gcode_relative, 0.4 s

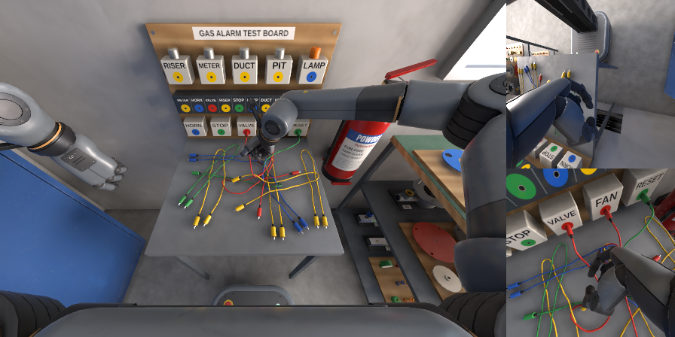R 555 25 846, -8 71 -70, 61 -53 -60, 7, tips 17 30 108, 25 63 109, 6 43 75, -13 41 67. L 407 371 944, 62 31 -73, 44 63 64, 6, tips 17 -30 107, 25 -62 109, 6 -44 75, -13 -40 67. Base. Head 0 50. Camera 128 0 1281, 65 0 -76, 0 -100 0

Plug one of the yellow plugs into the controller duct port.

T1 G91 G1 X-17.1 Y5.1 Z-22.5 A-12.7 B-9.5 C29.3 S6.6
